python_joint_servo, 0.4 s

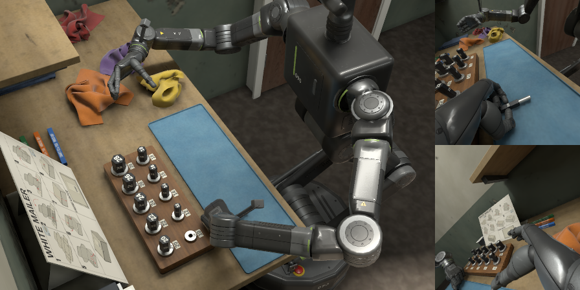R joints 24 41 -1 87 -65 61 -172, 521 -256 146, -5 97 -23, 99 9 14, 96, tips 15 -12 123, 21 106 124, 4 106 125, -13 107 122, -28 104 102. L joints 73 56 -84 93 120 -68 -50, 397 204 4, -37 -5 -93, -14 99 0, 4, tips 18 -33 106, 19 -59 107, 6 -44 73, -10 -40 65, -21 -39 58. Torso joints 242. Base. Camera 752 881 1227, -27 -59 -76, -92 38 3
right.servo_j([0.425, 0.722, -0.024, 1.518, -1.134, 1.060, -3.010])
right.gripper.move(0.096)
right.move_thumb(0.015, -0.012, 0.123)
right.move_index(0.021, 0.106, 0.124)
right.move_middle(0.004, 0.106, 0.125)
right.move_ring(-0.013, 0.107, 0.122)
right.move_little(-0.028, 0.104, 0.102)
left.servo_j([1.279, 0.979, -1.472, 1.622, 2.096, -1.193, -0.868])
left.gripper.move(0.004)
left.move_thumb(0.018, -0.033, 0.106)
left.move_index(0.019, -0.059, 0.107)
left.move_middle(0.006, -0.044, 0.073)
left.move_ring(-0.010, -0.040, 0.065)
left.move_little(-0.021, -0.039, 0.058)
torso.move(0.242)
base.move(0.000, 0.000, 0.000)

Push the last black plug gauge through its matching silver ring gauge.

left.servo_j([1.290, 0.994, -1.465, 1.651, 2.085, -1.184, -0.857])
left.gripper.move(0.000)
left.move_thumb(0.018, -0.036, 0.105)
left.move_index(0.019, -0.055, 0.106)
left.move_middle(0.006, -0.044, 0.069)
left.move_ring(-0.010, -0.040, 0.061)
left.move_little(-0.020, -0.039, 0.055)
